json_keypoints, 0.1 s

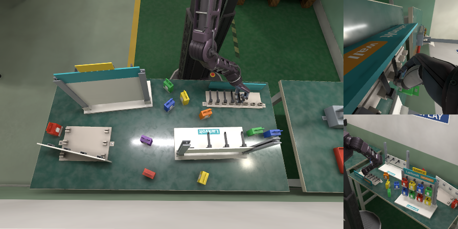R 396 16 39, 65 -22 -73, 31 95 0, 6, tips 13 26 105, 13 52 106, 5 37 62, -8 34 56, -18 33 50. Base. Camera 659 -509 920, -32 14 -94, 30 95 4
{"arm": {"points": [318.2, 41.4, 127.1, 391.7, 3.3, 39.3, 399.8, 27.8, 39.2], "thumb": [12.9, 26.1, 104.6], "index": [13.0, 52.0, 105.9], "middle": [5.0, 36.8, 61.9], "ring": [-8.5, 33.8, 55.5], "little": [-18.1, 32.7, 49.9]}, "base": [0.0, 0.0, 0.000]}

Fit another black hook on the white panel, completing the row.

{"arm": {"points": [318.2, 41.3, 127.0, 392.7, 5.8, 39.2, 399.0, 24.8, 39.2], "thumb": [13.3, 35.1, 101.6], "index": [14.5, 41.6, 101.9], "middle": [4.9, 37.2, 61.7], "ring": [-8.5, 33.9, 54.6], "little": [-17.9, 32.4, 49.7]}, "base": [0.0, -0.1, 0.000]}
